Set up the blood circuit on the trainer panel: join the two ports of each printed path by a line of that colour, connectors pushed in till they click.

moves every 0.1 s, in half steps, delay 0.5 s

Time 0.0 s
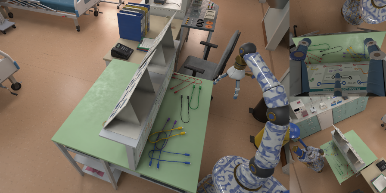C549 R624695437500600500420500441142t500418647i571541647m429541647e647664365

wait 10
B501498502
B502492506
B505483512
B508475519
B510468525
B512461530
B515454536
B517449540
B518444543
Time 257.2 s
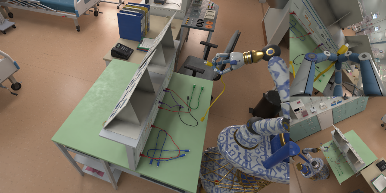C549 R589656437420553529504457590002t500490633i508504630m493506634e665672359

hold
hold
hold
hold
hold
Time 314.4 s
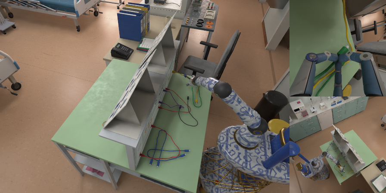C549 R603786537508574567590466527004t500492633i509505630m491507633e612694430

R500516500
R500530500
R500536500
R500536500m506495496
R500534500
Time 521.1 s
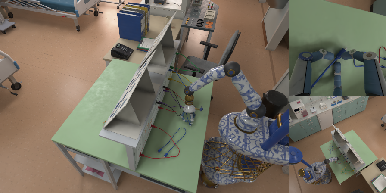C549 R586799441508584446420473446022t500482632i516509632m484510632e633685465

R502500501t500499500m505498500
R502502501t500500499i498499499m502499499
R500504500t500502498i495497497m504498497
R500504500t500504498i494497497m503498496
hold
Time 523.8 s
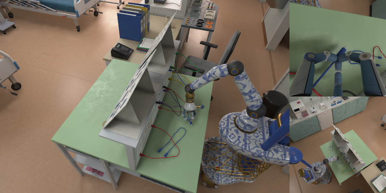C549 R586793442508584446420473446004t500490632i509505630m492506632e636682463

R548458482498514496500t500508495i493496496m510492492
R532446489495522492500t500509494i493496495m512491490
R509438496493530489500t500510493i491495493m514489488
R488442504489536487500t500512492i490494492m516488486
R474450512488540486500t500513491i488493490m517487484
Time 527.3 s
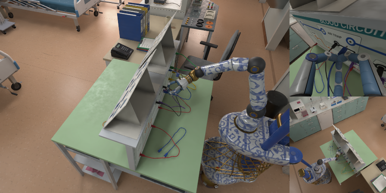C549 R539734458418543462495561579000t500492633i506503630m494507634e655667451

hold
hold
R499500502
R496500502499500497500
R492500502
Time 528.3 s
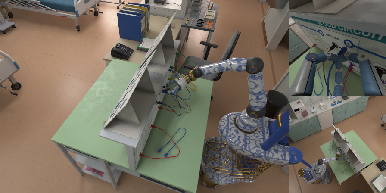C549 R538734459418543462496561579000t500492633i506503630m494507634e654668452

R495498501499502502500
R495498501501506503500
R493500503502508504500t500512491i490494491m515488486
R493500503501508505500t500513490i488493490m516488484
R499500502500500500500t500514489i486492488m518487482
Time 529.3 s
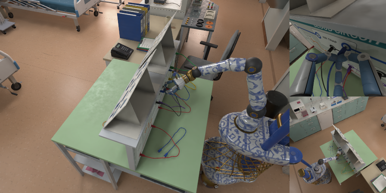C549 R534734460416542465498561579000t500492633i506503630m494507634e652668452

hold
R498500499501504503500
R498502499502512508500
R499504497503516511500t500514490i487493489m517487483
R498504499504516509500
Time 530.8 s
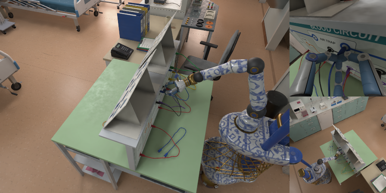C549 R534734459410537475502559581000t500492633i506503630m494507634e654667451

R473502510
R471504510
R469504509
R495504501
hold
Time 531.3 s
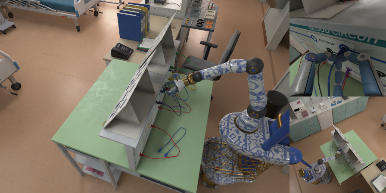C549 R532734460410537475502559581000t500492632i506503630m493506634e653668451

hold
R493504500
hold
hold
R496504500i487493489
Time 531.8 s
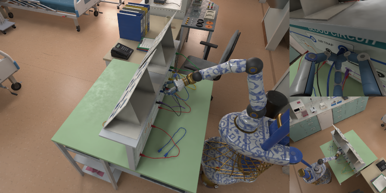C549 R532734460410537475502559581000t500491633i506503630m493505634e653668451

R499504497t500509493i493497494m512492488
R504502498t500497498i503502500m500499496
R507500497t500490500i510506503m491503499
R509500496t500489500i511507503m490504499
R510500495t500491501i508505503m489504501
R509500496t500497500
R509500496i501501500m498501500
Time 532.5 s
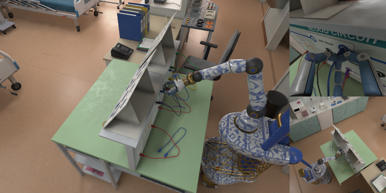C549 R532734460410537476502559581000t500491633i506503630m493506634e653668451

R509500496m501500500
R509500496
R511498497
R511498497
R509500496
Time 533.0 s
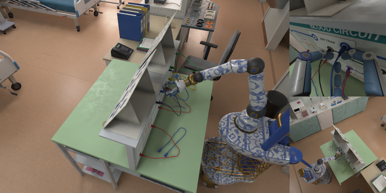C549 R534735459410537476502559581023t500480633i516509633m483510632e654667450

R510500495
R512500496
R512498496
R512500496
R514500497
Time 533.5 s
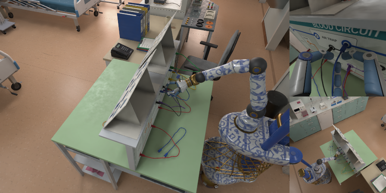C549 R537735458410537476502559581022t500481632i516510633m483510632e656666449

R514500497m500499500
R514500497
R515498495
R516498496
R516500496
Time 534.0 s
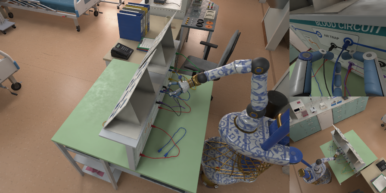C549 R540735457410537476502559581022t500481632i516510633m484510632e659665447

R517500494
R520500493
R520498493
R522498494501500498500
R522498494
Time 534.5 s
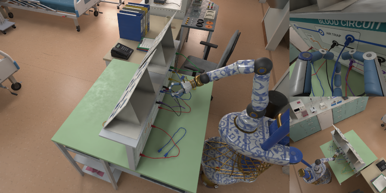C549 R544735456410537476502559581022t500481632i516510633m483510633e662664446

R514498497
hold
R500500500
hold
hold
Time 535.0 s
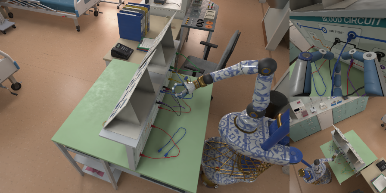C549 R550734454410537476503559581022t500481632i516510633m483510633e666662443

hold
R514498497
R527498493
R536496491
R537498489503498499500
R540498487505494499500
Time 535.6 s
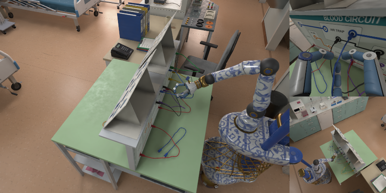C549 R552734454411538476503559581022t500481632i516510633m483509633e667662442

R539502481511490497500
R509520466522478494500
R479538445532468493500
R473548432536464494500
R484550425538462495500
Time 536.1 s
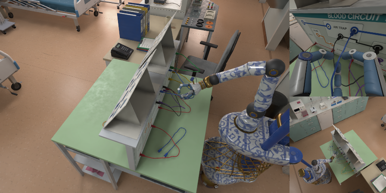C549 R560734452411538475502557582022t500481632i516510633m483510633e672660438

R492550423537462497500
R496550421537460497500
R494550417534460497500
R491550413532462498500m498494500
R487550408528464500500m497491499
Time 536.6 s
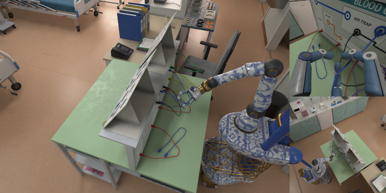C549 R559743438421550465481534592022t500481632i516510633m484510633e670661438

R482550405527464502500m498487499
R464546425528466503500m500494499
R450546444528462503500m501500500
R435548449527458505500m501502500
R427550454527458505500
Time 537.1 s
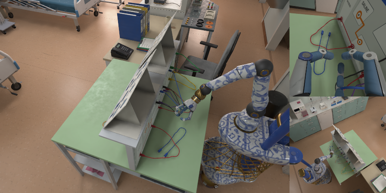C549 R557758416441566454440501580024t500481632i516510633m483513633e657664441

R429556460526462504500
R437562462521466503500
R449568469517472503500
R462570477512478503500
R474560485508486502500
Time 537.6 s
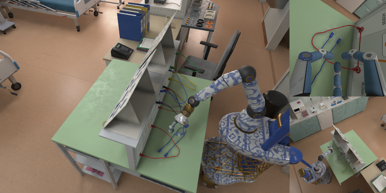C549 R545771400455576454416482552022t500481633i516510633m484508632e640672439

R481546489505492503500
R490526494503496502500
hold
hold
hold
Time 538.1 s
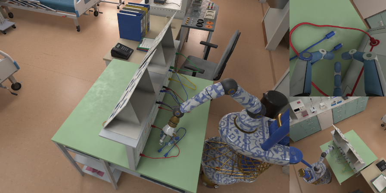C549 R531791391466583456406473521022t500481633i516510633m484509632e617692431

hold
hold
R501500498
R500504496
R501506491
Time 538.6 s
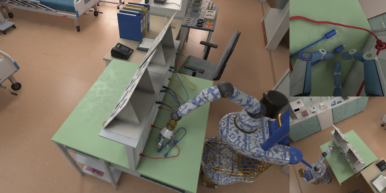C549 R529794390466584457406472519022t500481633i516510633m484509632e615694430

R501506491498498499500
R501504491
R501504491
R501506491
R500508496
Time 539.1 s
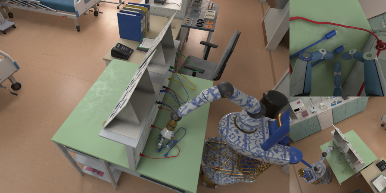C549 R529795389466584457406472519022t500481633i516510633m484509632e615694430

R498506499
R500506500
R500506500
R500504500
R500504500
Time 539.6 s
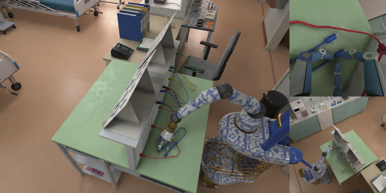C549 R529797386467583456406473519022t500481633i516510633m484509632e614696429

R502506501
R499506502
R500504500
R500504500
R500504500
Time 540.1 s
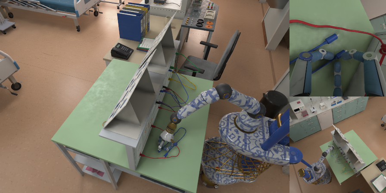C549 R529798386467583456406473519022t500481633i516510633m484509632e614697429

R500500500t500505500i496497500m504498500
hold
Ri496497500
Rt500504500i499500500m504498500
Rt500504500m504498500
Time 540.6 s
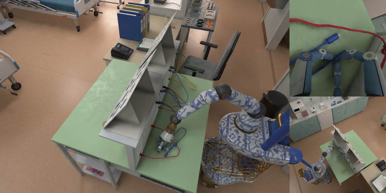C549 R529799386467583456406473519022t500481632i516510633m484509632e613698430

Rt500504500i501501500m504498500
Rt500504500m504498500
R500502500t500504500m499500500
R500504500t500501499i497498498m502499498
Rt500503498i493496497m505497497
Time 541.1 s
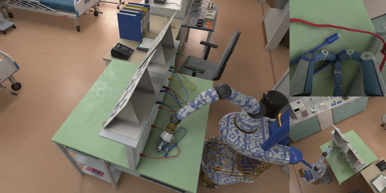C549 R529799386467583456406473519012t500487632i513507633m488506632e613697429

Rm505497497
Rt500503498
Ri495497498m506497496
Rt500504497i495497498m507496495
hold
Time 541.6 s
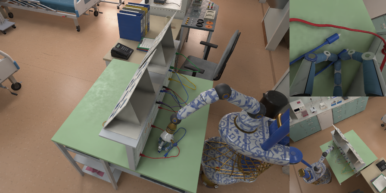C549 R529800386467583456406472519008t500491633i514508632m491506632e613698430

R502496501
R500488500
R500482500
R500478500
R500476500
R500476500
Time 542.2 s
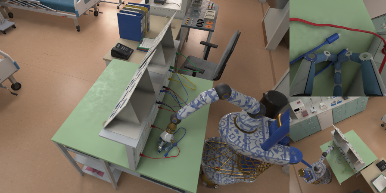C549 R529800386467583456406472519003t500491632i508504629m492506632e613698430

R501484498
R501494498
hold
hold
R502480501t500508495i495497497m511493492
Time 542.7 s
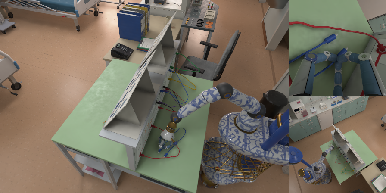C549 R529794387467583456406473519002t500491632i507504629m492506632e615694429

R506462501500502500500t500511492i491494493m515490487
R509452501t500512492i490494493
R509450501499502502500
R511446502499506502500t500509494i493496496m512491490
R515444502497510501500t500509494i493496495
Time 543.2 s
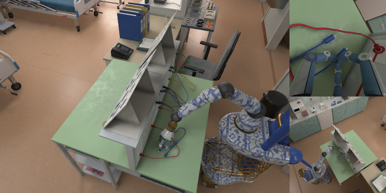C549 R530793386467583456406473519002t500491632i507504629m492506632e616694429

R521444501496512502500
R522444502495514504500t500510493m513490489
R524444503495518504500
R527444502495520504500
R527444502495518504500
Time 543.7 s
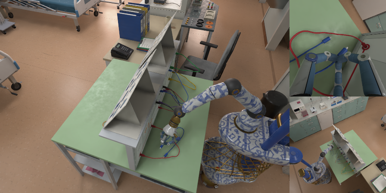C549 R532779387464583457407472523000t500492632i506503629m493507633e622686428

R527444502495518504500
R525444501497520505500
R525446501497520505500
R525444501497518505500
R525444501497518505500
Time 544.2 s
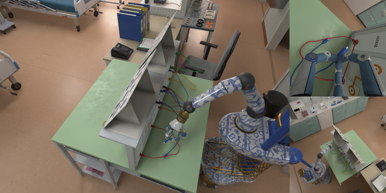C549 R538763387454579459413469539000t500492633i506503629m493507633e635675427

R523444500497520505500
R523444500498518503500
R522444499498518503500
R521444501497518505500
R521444501499518506500
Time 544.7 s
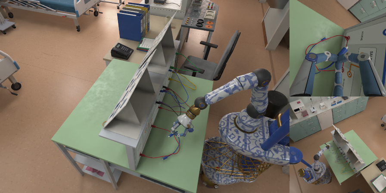C549 R545748388443575466423467555000t500492633i506503629m493507633e651666425

R519446500500518504500
R518446497498516503500
R518444497497516505500
R518444497499516506500
R515444498500516504500
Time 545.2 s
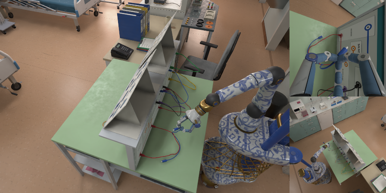C549 R551732388434571475436465568000t500492633i506503629m493507633e666662424

R515446498500516504500
R515446498500516504500
R516446496500516504500t500511492i491494493m514489487
R514446497500516504500t500512491i489494491m516488485
R514446497500514504500t500514489i488493489m517487483
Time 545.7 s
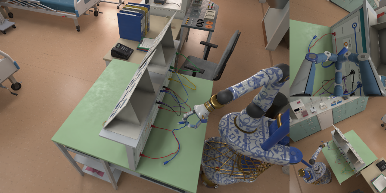C549 R556716388428567484449463578000t500492633i506503629m493507633e675660428

R514448497500514504500
R514448497500514504500
R514448497501514505500
R514450497501514505500
R514450497500514504500
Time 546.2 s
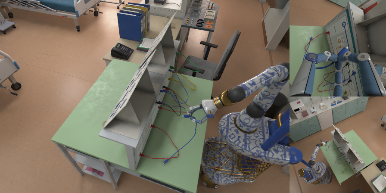C549 R560701388423564495463462584000t500492633i506503630m493507633e680659429

R514450497500514504500
R514452497501514505500
R513452498502512504500
R512452496501512503500
R512452496501514505500
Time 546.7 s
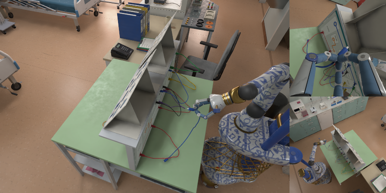C549 R564687387420560506476460589000t500492633i506503630m493507633e681659429

R512452496501514505500
R513452498502512504500
R512454500502512504500
R511456497501514505500
R510460495501512505500
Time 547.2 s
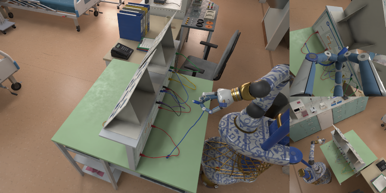C549 R568673386420557516489459591000t500492633i506503630m493507633e679660427

R507476497
R502490501500502500500
hold
hold
hold
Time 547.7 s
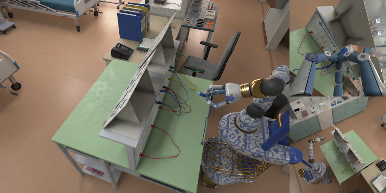C549 R571660386420553527502458591000t500492632i506503630m493507633e674660422

hold
hold
hold
hold
hold
